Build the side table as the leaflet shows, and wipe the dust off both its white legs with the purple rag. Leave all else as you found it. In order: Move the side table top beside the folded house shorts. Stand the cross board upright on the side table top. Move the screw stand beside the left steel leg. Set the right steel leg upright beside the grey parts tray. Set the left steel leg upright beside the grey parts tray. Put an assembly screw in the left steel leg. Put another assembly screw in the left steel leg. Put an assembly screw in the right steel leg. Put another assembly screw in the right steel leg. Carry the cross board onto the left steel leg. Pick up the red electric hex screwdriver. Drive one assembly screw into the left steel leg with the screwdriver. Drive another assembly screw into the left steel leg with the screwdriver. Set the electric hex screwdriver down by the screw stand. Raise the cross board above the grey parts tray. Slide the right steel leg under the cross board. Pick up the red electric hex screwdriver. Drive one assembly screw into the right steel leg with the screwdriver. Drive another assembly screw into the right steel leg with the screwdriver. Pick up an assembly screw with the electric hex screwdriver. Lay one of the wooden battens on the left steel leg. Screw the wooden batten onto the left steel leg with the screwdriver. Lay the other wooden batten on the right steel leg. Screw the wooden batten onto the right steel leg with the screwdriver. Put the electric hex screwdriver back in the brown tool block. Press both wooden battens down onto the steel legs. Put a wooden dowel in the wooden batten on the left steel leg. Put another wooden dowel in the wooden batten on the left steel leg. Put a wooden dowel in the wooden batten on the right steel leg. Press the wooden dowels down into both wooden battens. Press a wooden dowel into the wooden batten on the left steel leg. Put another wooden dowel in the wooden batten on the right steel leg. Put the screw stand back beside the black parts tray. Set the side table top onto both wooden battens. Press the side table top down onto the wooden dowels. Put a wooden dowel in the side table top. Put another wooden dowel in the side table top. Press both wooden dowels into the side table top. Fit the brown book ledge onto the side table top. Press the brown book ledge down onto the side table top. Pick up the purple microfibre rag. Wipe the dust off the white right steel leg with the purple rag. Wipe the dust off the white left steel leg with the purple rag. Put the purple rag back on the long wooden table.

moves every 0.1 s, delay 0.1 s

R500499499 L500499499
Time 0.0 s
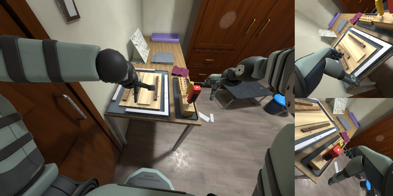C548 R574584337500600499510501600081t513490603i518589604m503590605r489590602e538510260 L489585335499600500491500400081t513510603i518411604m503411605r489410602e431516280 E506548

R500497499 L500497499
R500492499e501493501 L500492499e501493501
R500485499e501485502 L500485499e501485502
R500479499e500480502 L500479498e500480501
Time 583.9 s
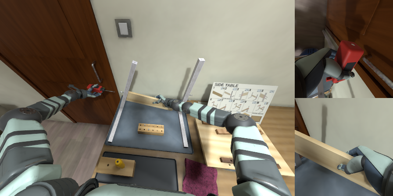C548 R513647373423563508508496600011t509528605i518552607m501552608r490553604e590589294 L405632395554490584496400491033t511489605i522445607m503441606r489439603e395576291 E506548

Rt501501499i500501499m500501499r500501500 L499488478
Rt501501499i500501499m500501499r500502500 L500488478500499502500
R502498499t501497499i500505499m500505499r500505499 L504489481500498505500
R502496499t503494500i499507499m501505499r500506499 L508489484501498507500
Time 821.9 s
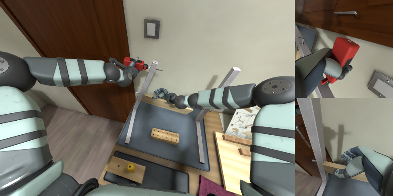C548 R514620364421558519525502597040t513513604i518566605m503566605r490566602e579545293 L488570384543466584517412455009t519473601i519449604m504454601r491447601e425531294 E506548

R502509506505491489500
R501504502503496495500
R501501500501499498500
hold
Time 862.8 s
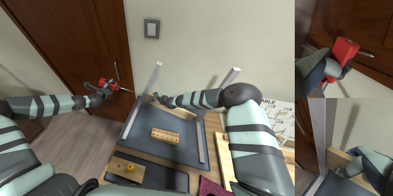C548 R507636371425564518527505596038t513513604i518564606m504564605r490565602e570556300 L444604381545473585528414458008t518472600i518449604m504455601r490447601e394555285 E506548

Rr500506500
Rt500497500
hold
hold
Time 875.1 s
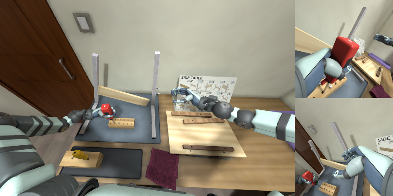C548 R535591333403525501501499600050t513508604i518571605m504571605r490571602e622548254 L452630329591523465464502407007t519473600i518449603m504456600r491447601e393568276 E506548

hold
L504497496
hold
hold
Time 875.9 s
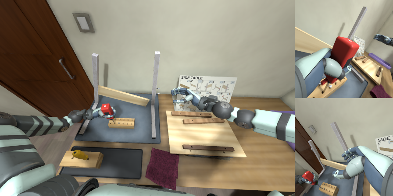C548 R535591333403525501501499600050t513508604i518571605m504571605r490571602e622548254 L453630329591523465464501407007t518473600i518449603m504456600r491447601e393568276 E506548

L503504496
L503505495
L503505495
L503505496
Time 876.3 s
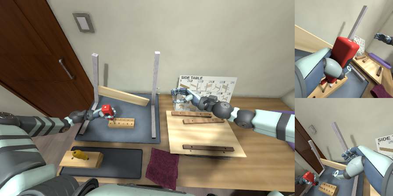C548 R535591333403525501501499600050t513508604i518571605m504571605r490571602e622548254 L453632329591523465464501407007t518473600i518449603m504456600r491447601e393570277 E506548

L504505496
hold
hold
hold
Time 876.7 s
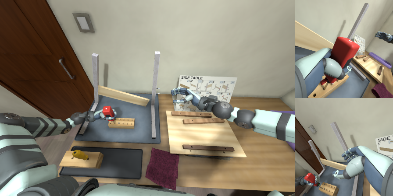C548 R535591333403525501501500600050t513508604i518571605m504571605r490571602e622548254 L453635329591523465464501407007t518473600i518449603m504456600r491447601e394572278 E506548

L503497496
hold
hold
L502498495
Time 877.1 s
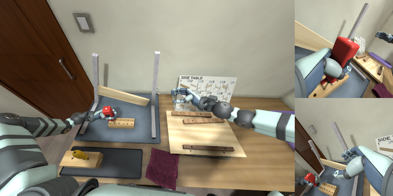C548 R535591333403525501501499600050t513508604i518571605m504571605r490571602e622548254 L453635329591523465464501407007t518473600i518449603m504456600r491447601e394572278 E506548

L502499494
hold
hold
hold
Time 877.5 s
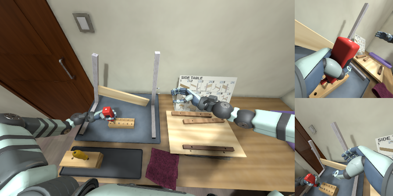C548 R535591333403525501501499600050t513508604i518571605m504571605r490571602e622548254 L452636329591523465464502407007t517473600i518449603m504455600r491447601e394573278 E506548

hold
hold
L503497496t503478492i498520493m500501500r500503499
Lt501496499i500504499m500501500r500501500
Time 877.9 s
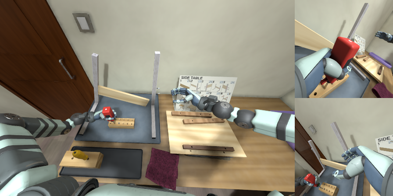C548 R535591333403525501501499600050t513508604i518571605m504571605r490571602e622548254 L452636328591523465464502407008t517473600i518449603m504455600r491447601e394573278 E506548

Lt500500499i499500500m500499500r500499500
Lt500499500i499499500
Lt500499500i499500500m500499500r500499500
Lt500499500m500499500
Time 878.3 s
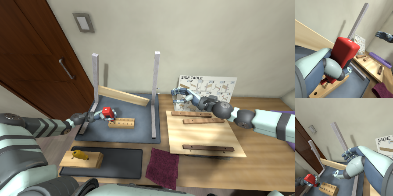C548 R535591333403525501501499600050t513508604i518571605m504571605r490571602e622548254 L452636329591523465464502407013t517476600i519446604m504454601r491445601e394573278 E506548

Lt500503501i500496500m500492501r500496500
Lt498509503i500490501m500483503r500490501
Lt497514504i499484501m500480504r499486501
Lt496517503i499481501m500483503r499487500
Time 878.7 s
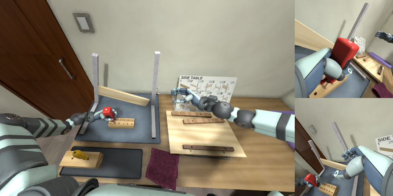C548 R535591333403525501501499600050t513508604i518571605m504571605r490571602e622548254 L452636329591523465464502407029t516482603i518439605m504442603r491438602e394573278 E506548

Lt498513501m500487501r499489500
Lt499510500i500491500m500489500r500490500
Lt500509500i500492500m500489500r500490500
Lt500509500i500492500m500489500r500490500
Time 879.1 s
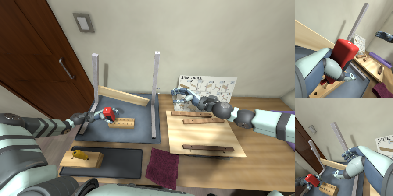C548 R535591333403525501501499600050t513508604i518571605m504571605r490571602e622548254 L452636329591523465464502407063t513499605i518421605m504424605r490423602e394573278 E506548

Li500495500
Li500499500
Li500501500
Li500501500
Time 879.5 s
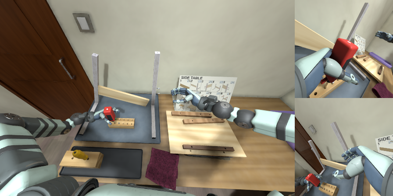C548 R535591333403525501501499600050t513508604i518571605m504571605r490571602e622548254 L452636329591523465464502407078t513506605i518415605m504415605r490415602e394573278 E506548

hold
hold
hold
hold
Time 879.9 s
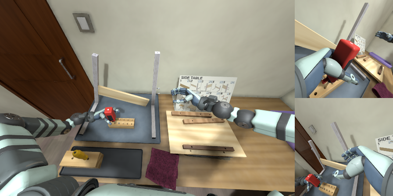C548 R535591333403525501501499600050t513508604i518571605m504571605r490571602e622548254 L452636329591523465464502407078t513506605i518415605m504415605r490415602e394573278 E506548

hold
hold
hold
hold
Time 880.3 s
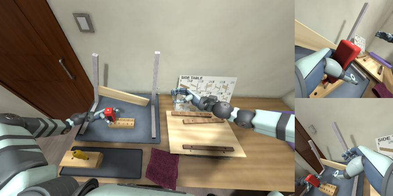C548 R535591333403525501501499600050t513508604i518571605m504571605r490571602e622548254 L452636329591523465464502407078t513506605i518415605m504415605r490415602e394573278 E506548

hold
hold
hold
hold
